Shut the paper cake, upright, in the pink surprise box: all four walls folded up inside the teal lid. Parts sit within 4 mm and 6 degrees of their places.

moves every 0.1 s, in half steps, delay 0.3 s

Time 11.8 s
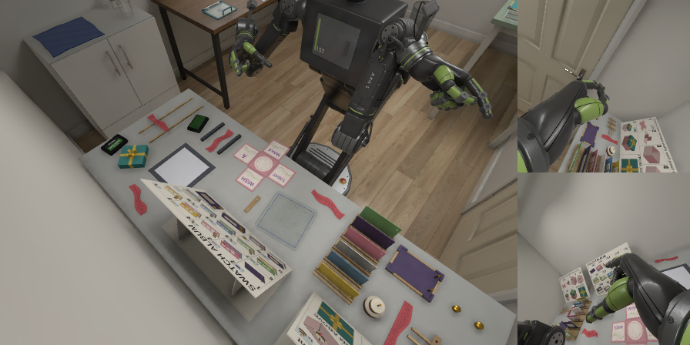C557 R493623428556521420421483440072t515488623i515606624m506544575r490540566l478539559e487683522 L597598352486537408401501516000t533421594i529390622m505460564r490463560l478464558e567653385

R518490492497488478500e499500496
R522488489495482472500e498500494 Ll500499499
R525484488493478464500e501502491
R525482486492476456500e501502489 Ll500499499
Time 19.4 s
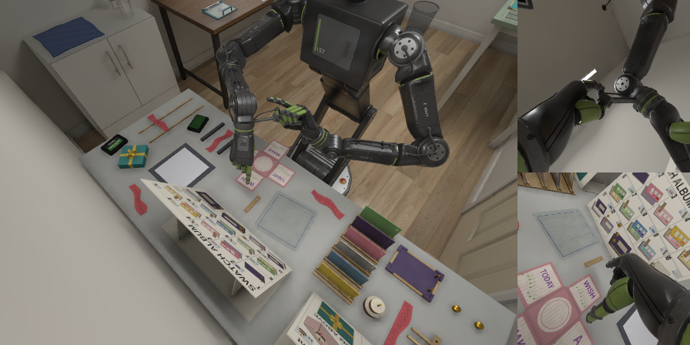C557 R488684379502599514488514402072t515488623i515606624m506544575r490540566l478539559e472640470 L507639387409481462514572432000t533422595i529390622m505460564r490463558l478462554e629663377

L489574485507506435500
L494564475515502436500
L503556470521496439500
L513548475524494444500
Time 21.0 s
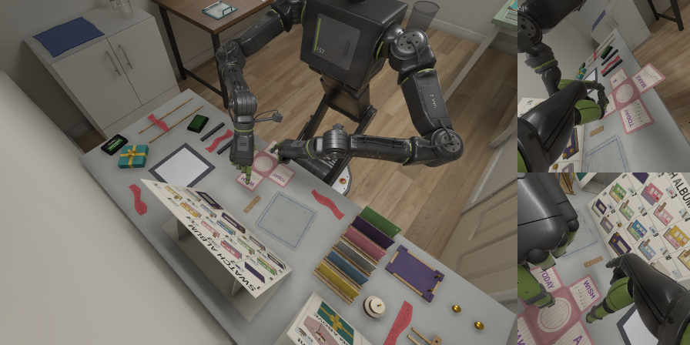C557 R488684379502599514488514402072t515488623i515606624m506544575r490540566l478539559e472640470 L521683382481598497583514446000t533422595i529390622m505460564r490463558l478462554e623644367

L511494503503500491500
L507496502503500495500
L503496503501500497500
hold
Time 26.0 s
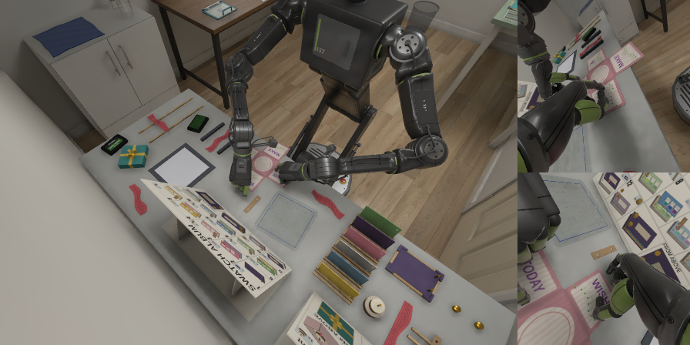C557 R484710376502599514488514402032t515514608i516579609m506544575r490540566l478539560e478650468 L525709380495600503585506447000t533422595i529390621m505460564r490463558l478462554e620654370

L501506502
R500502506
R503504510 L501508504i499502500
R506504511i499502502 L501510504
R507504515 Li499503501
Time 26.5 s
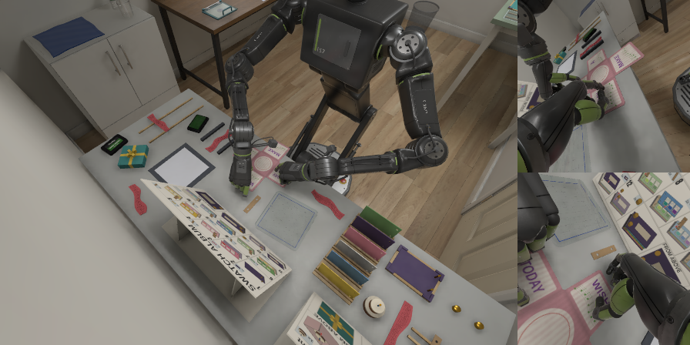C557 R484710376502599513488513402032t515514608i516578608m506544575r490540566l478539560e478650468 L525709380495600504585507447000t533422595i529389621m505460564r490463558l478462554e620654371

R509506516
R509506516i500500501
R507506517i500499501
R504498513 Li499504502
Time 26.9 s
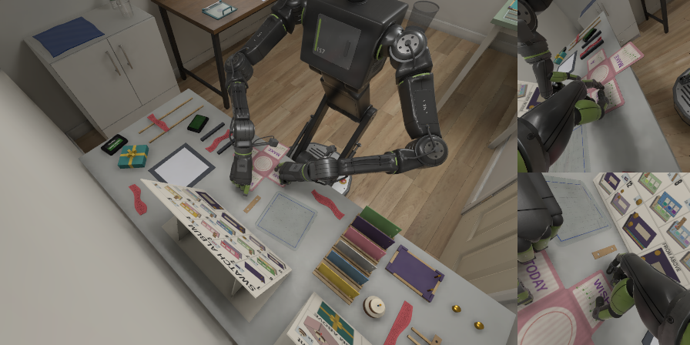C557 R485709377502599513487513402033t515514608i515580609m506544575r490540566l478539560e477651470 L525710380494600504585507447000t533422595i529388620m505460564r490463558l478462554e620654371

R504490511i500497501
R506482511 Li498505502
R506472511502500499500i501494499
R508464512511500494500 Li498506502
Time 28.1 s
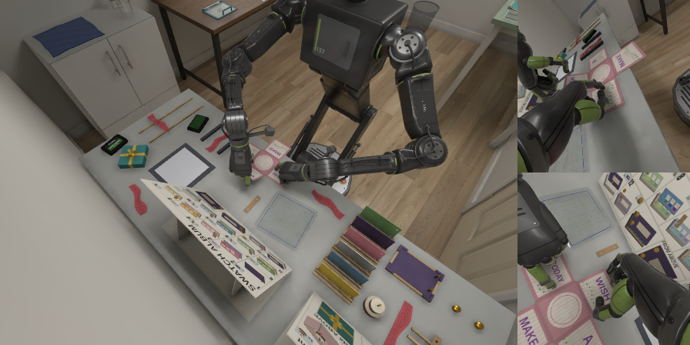C557 R488696383518592534491536407033t515514608i516580608m506544575r490540566l478539560e477643465 L525710381494600505584508447000t533422595i531388620m505460564r490463558l478462554e620655371

R509488529512498492500i500501500 Li495509503
R504494520505500496500i499502501
R503496510i499503501
Ri499503501 Li496509503
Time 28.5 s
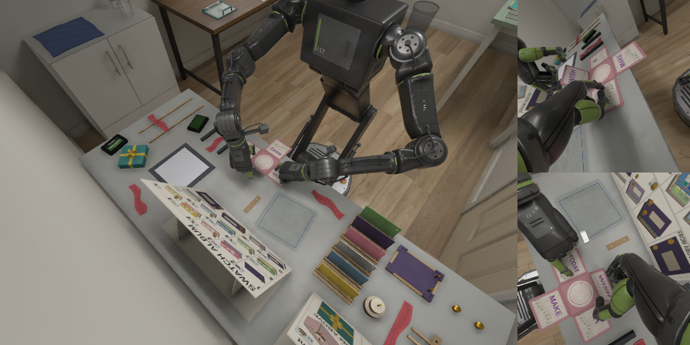C557 R491691389529582550498553415030t515514608i516574608m506544575r490540566l478539560e480640461 L525710381494600505584508447000t533422595i530388621m505460564r490463558l478462554e620655371

Ri499503500 Li496509503
hold
Ri500502500 Li496510503
hold
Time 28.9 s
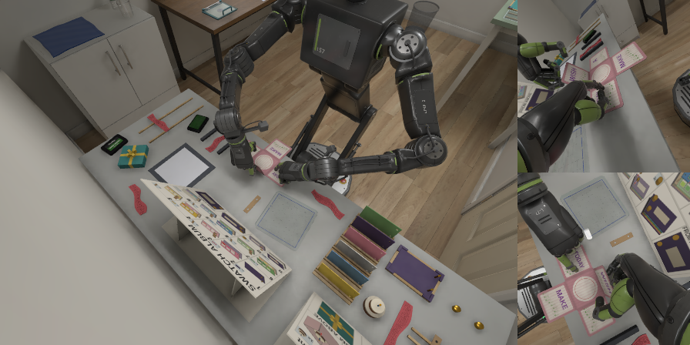C557 R492690391530580552498555416031t515514608i516577609m506544575r490540566l478539560e479640462 L525710381494600505584508447000t533422595i529389621m505460564r490463558l478462554e620655371

hold
hold
hold
R506502525495510504500 Li496510504
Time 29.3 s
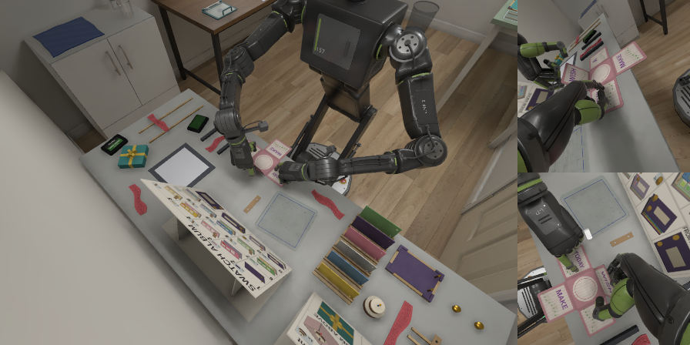C557 R492690391530580552498555416033t515514608i516580609m506544575r490540566l478539560e479640462 L525710381494600505584508447000t533422595i529389621m505460564r490463558l478462554e620655371

R512504551488518510500e446524574 Li496511504
R518506555485514513500i500500499
R524508543485506511500
R527514531487502511500
R525518526487500512500i500499500
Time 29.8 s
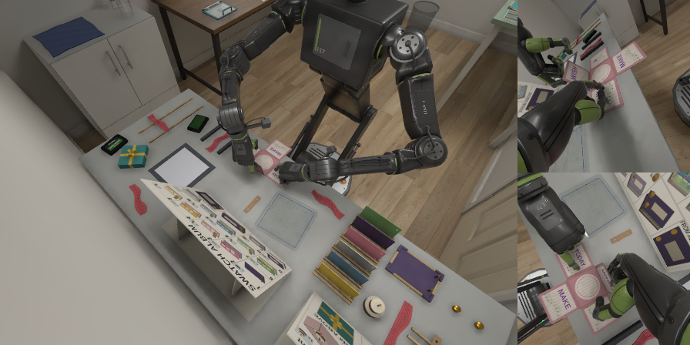C557 R493691396530583547491551415033t515514608i516580609m506544575r490540566l478539560e473643470 L525710381494600505584508447000t533422595i529389621m505460564r490463558l478462554e620655371

R522520522487500512500
R517522522487500512500 Li497510503
R514522519487498511500
R511524515485498511500i500500501
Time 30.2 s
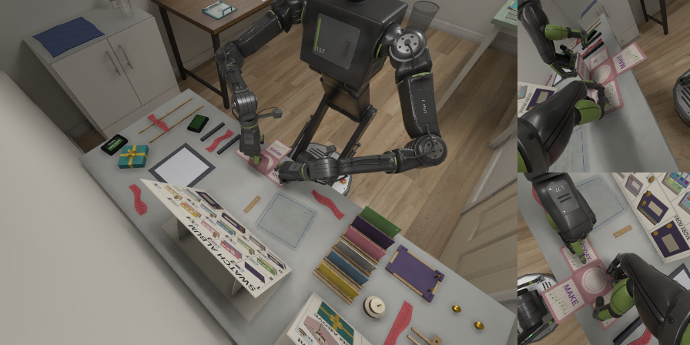C557 R498694403523590536484540410033t515514608i516580608m506544575r490540566l478539560e468647480 L525709381494600505584508447000t533422595i528390622m505460564r490463558l478462554e620655371

R509526510485500513500 Li497510502
R507524508485500513500
R506522505487500512500
R503520503488500510500
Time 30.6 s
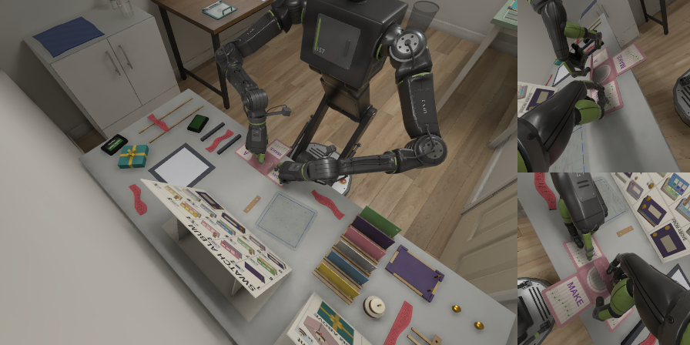C557 R501700406515595527482529406032t515514608i516579608m506544575r490540566l478539560e467651486 L525709381494600505584508447000t533422595i528390622m505460564r490463558l478462554e620655371

R501518502494500506500
R498514501 Li498510504
R497506499
Li498512504
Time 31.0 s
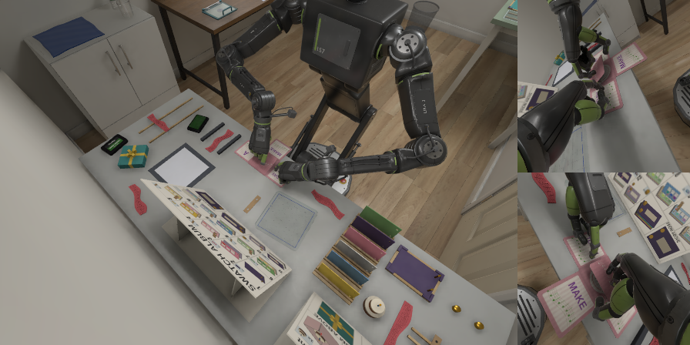C557 R502705407506598517479518404032t515514608i516579609m506544575r490540566l478539560e467655489 L525710381494600505584508447000t533422595i528390621m505460564r490463558l478462554e620655371

Li498511503
Ri499503502
Ri499504502
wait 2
Ri498505502 Li499510504
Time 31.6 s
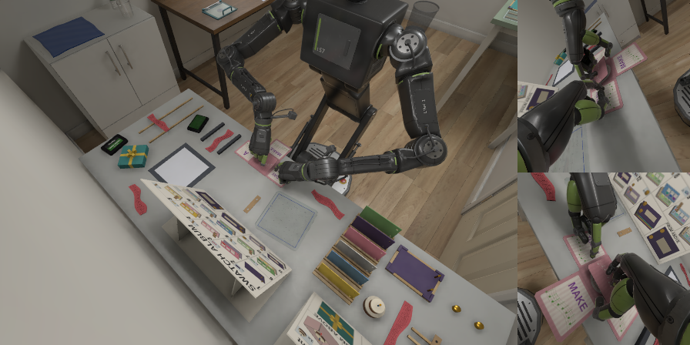C557 R502706406505599516479516404031t515514608i516577608m506544575r490540566l478539560e468656490 L525709381494600505585508447000t533422595i528390621m505460564r490463558l478462554e620655371

R499504503
hold
Ri498505502
Li498510503
Ri498505502
R499502503
R496492501i498505502 Li499508502
R494478495
R491462490e492476488 Li498509502
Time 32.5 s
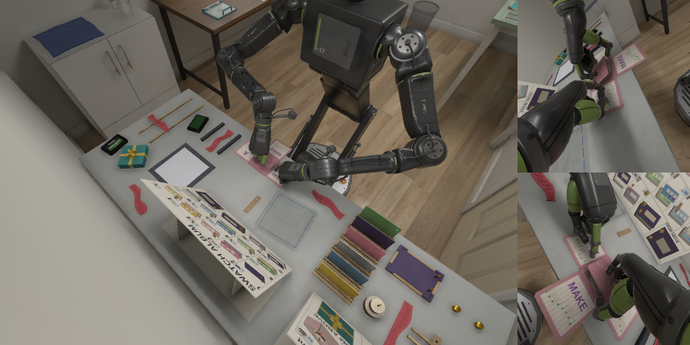C557 R502706406505599515479516403032t515514608i516579609m506544575r490540566l478539560e468656490 L525709381494600505585508447000t533422595i529391622m505460564r490463558l478462554e620655371

R487454485i500499499e491470484
R479452479i500496499
R474454472i501496499 L506510500
R471454469 L506504500i498510503
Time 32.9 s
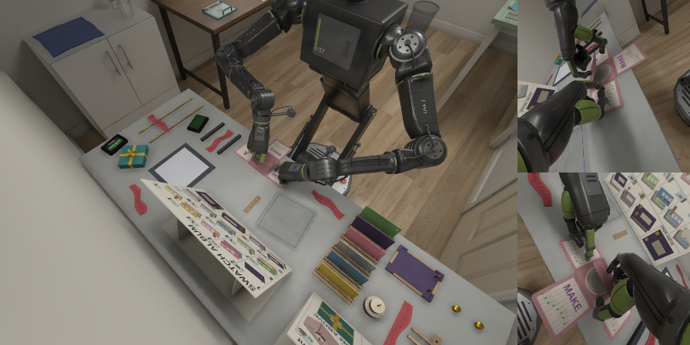C557 R500701405505599516479517404035t515514608i515584611m506544575r490540566l478539560e467653489 L525710381494600505585508447000t533422595i529390621m505460564r490463558l478462554e620655371

R471452469i500499499 L506494500
R476448476 L504484499
R483448485498500501500 L504478501
R487466511494490500500 L503474503i500502501
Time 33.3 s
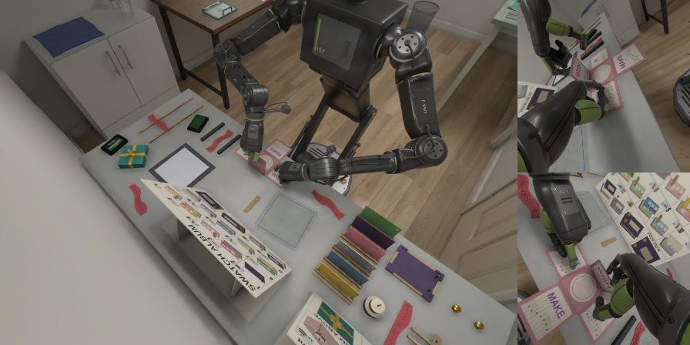C557 R494691398505598517479517404033t515514608i516580610m506544575r490540566l478539560e466647484 L525709381494600504585507447000t533422595i528391621m505460564r490463558l478462554e620654371

R484486536487478500500 L502474506498498501500i502494499
R481498552484470501500 L508482518498488501500i502491498
R481500554483470499500 L518488536499476498500
R485500551485470499500 L528490550499468498500i500496498
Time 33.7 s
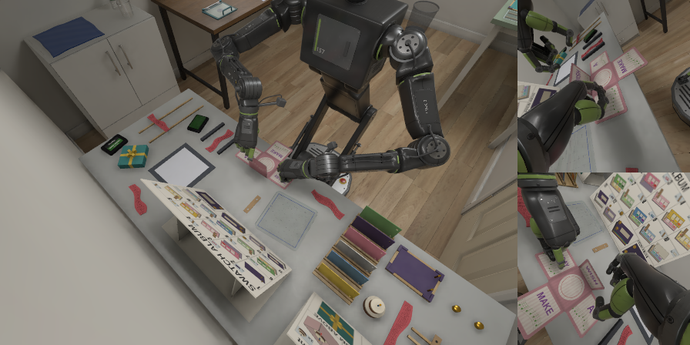C557 R491683397504599514484514402032t515514608i516579609m506544575r490540566l478539560e465642483 L526705380496600503585505447000t533422595i527399624m505460564r490463558l478462554e620652370

R484500549485470499500 L532490555500464500500
R484502549485470499500 L528492556501464502500
R483506552485470499500e490494574 L522494556501464502500
R482514550485470499500 L512496557500462500500
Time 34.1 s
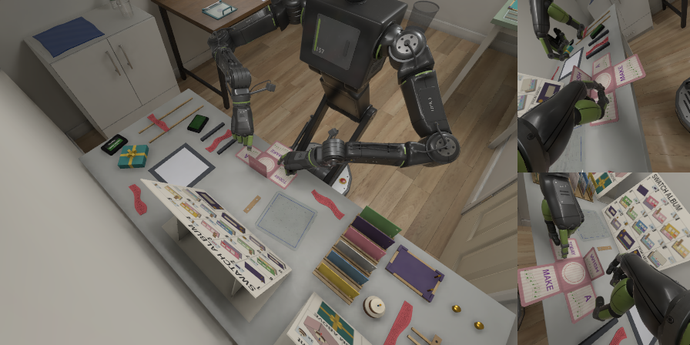C557 R487683407502600502507502400032t515514608i516579609m506544575r490540566l478539560e460645500 L530703388496600501593504464000t533422595i529391622m505460564r490463558l478462554e627651370

R482526548485470499500 L501500556502462499500
R487552538489476499500 L492504555502462499500
R491574524492486501500 L487506552500462500500
R495574512496494499500 L484506549498464501500e456554527
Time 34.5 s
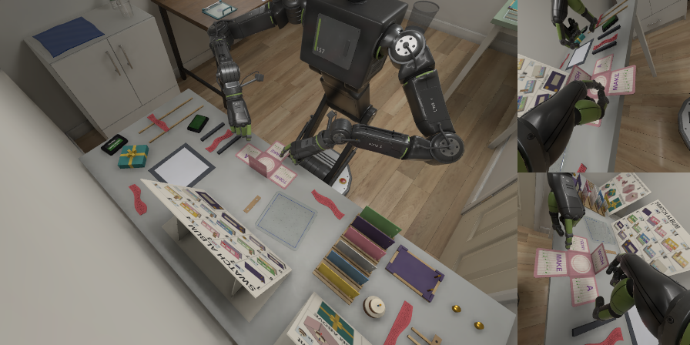C557 R483685417504600492529491405032t515514608i516579609m506544575r490540566l478539560e458644516 L534702400495600500599505491000t533422595i528390621m505460564r490463558l478462554e632654373

R499556504 L486506542500470500500e457548528
R503530501 L491502526500482500500e473532519
L499500511e490512507
hold
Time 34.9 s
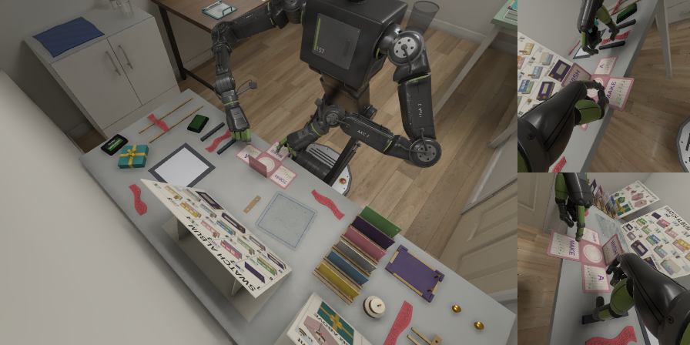C557 R481700422505599487537486408032t515514608i516579609m506544575r490540566l478539560e460649524 L531703411495600499598505517000t533422595i528390621m505460564r490463558l478462554e625665379

L503500501500500500500
hold
hold
hold
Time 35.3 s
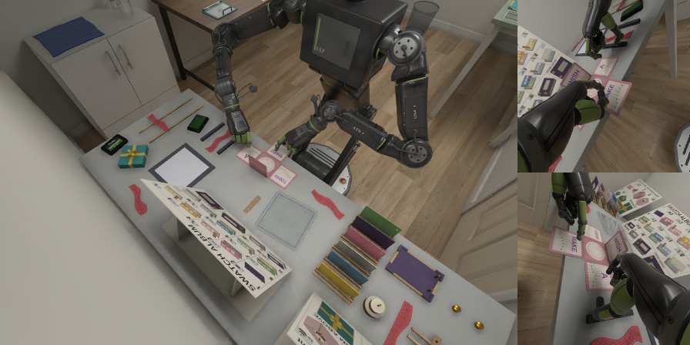C557 R481702422505599487537486408032t515514608i516579609m506544575r490540566l478539560e461650524 L530703413496600499597505523000t533422595i528390621m505460564r490463558l478462554e622669381

L502498499
R502496499 L503498497
hold
R502498499
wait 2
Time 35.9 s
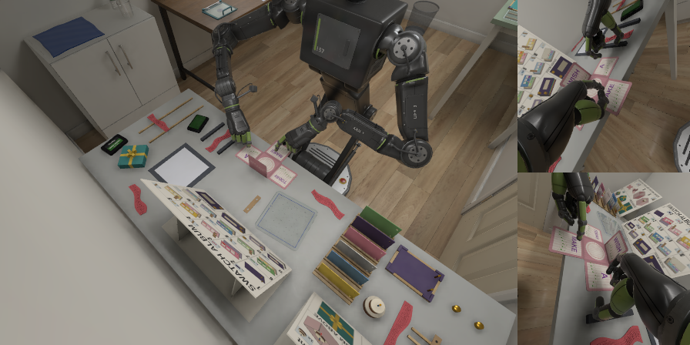C557 R481702422505599487537486408032t515514608i516579609m506544575r490540566l478539560e460650524 L530704413496600499597504523000t533422595i528390621m505460564r490463558l478462554e622669381

R503504484500494500500 L503516491
R505510469500490500500 L505532482
R505522475500492500500 L506532486501500502500
R504530492 L503522495
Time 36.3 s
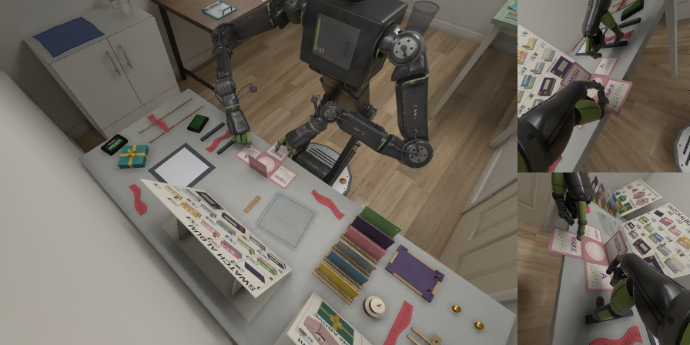C557 R481702421505599487538486409032t515514608i516579609m506544575r490540566l478539560e460650523 L530704412495600499597505523000t533422595i528390621m505460564r490463558l478462554e622669381

R503532501 L503514501
R501524502 L503514501i500501501
R504514499
R506506494
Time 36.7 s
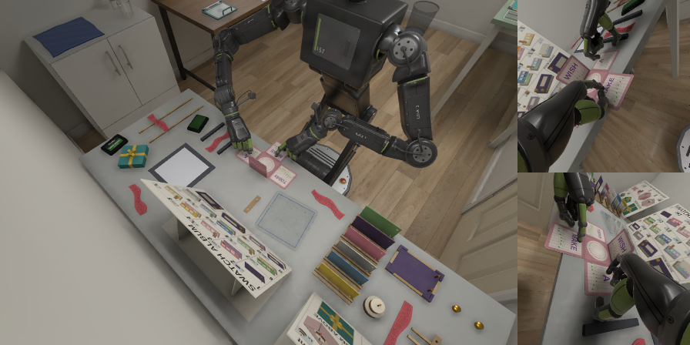C557 R482708417506599488542486410032t515514608i516579609m506544575r490540566l478539560e462653518 L531709410494600499597506523000t533422595i528389621m505460564r490463558l478462554e626669382

R510506493 Li501503501
R510506493t501500501
R512506492 Li501503501
R512504492 Li501503502
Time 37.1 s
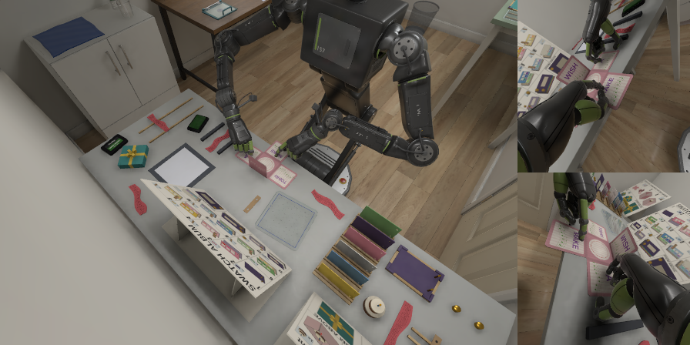C557 R482710416506599487542486410032t515515608i516579609m506544575r490540566l478539560e462655517 L531710410492600499597508523000t533422595i528388621m505460564r490463558l478462554e627669383

R513498494t502501501 Li501503502
R513490494t503502500
R513482494
R513472494497500499500t505503499 Li502501500
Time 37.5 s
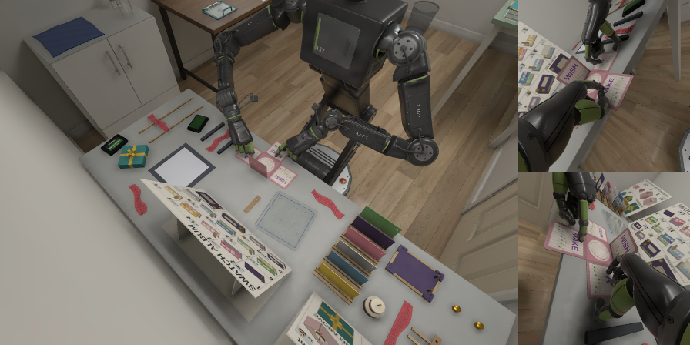C557 R483709416505599488542487410034t514513609i516579609m506544575r490540566l478539560e462655516 L530709410492600499597508523000t533422595i528390621m505460564r490463558l478462554e627669383

R515464493487500493500t505504498
R518458492477500488500
R520458490472500484500t506505498 Li502502500
R521460487467500483500t506505498
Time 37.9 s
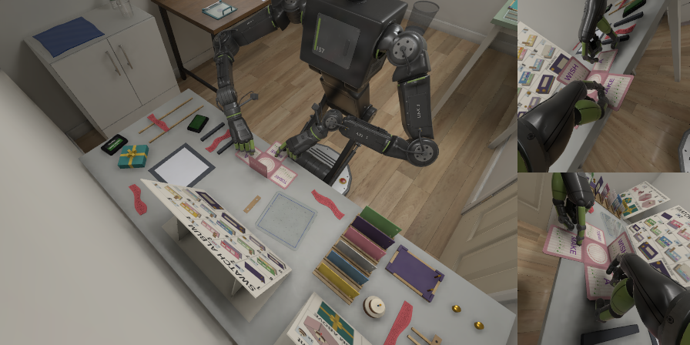C557 R484705415506599486542485411035t513512610i516579609m506544575r490540566l478539560e462654516 L530709410491600499597509523000t533422595i528391622m505460564r490463558l478462554e627669383

R520464483465500482500t506504499
R519468481465500482500t506503500
R518476477470502484500 Li502503501
R517484476472502486500
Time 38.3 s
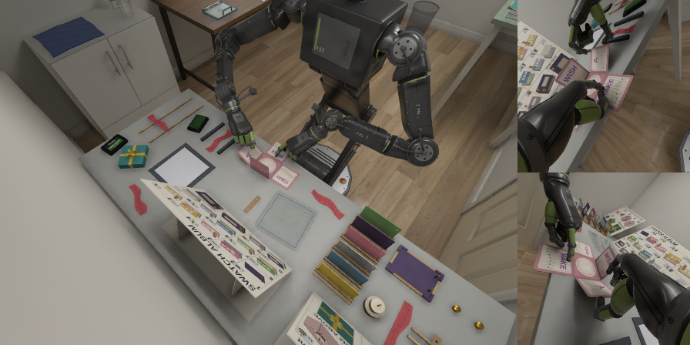C557 R486696412515593466540462416032t515515607i516579609m506544575r490540566l478539560e463655521 L530709409492600499597509523000t533422595i528390621m505460564r490463558l478462554e627669383

R517490476475500489500t500500501e526538496 Li502504502
R517496476481500491500
R519502473485500492500t497497502
R517504474489500493500t496496502
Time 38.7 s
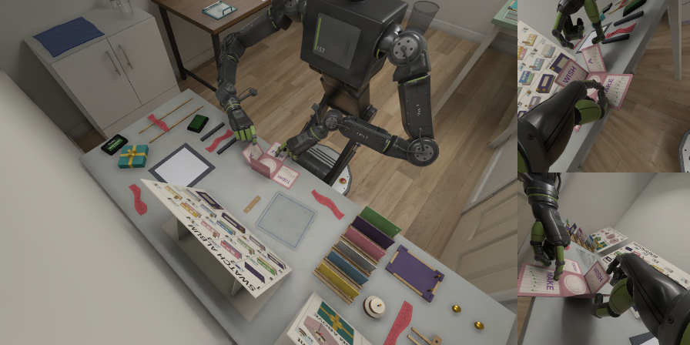C557 R489690407525581447535442427028t520518606i516579609m506544575r490540566l478539560e467662524 L531710409492600499597508523000t533422595i528390621m505460564r490463558l478462554e627669383

R510498484
Rt497498500
R501498502498502501500
Rt499500500 Li501505502
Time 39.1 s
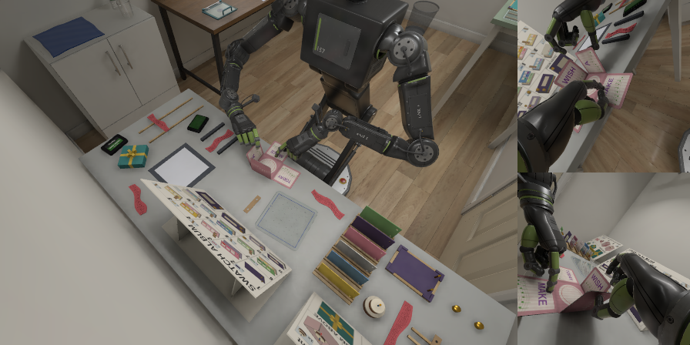C557 R493689402529575440532434432032t517515609i516579609m506544575r490540566l478539560e472668521 L531710409492600499597508523000t533422595i529389621m505460564r490463558l478462554e627669383

hold
Rt501501500
Li501505502
hold
